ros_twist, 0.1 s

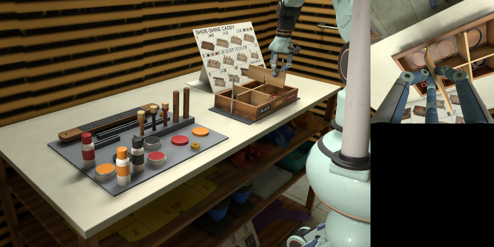R 397 -296 133, 2 4 -100, 78 63 4, 1, tips 0 -7 146, 11 6 146, -6 1 147. Base. Camera -285 911 527, 64 -64 -43, -70 -71 2

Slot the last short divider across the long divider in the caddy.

twist: {linear: {x: -0.001, y: -0.001, z: -0.039}, angular: {x: 0.00, y: 0.00, z: 0.00}}
gripper: {position: 0.005}
thumb: {thumb_x: 0.000, thumb_y: 0.000, thumb_z: 0.000}
index: {index_x: 0.000, index_y: 0.000, index_z: 0.000}
middle: {middle_x: 0.000, middle_y: 0.000, middle_z: 0.000}
cmd_vel: {linear: {x: 0.000, y: 0.000}, angular: {z: 0.00}}
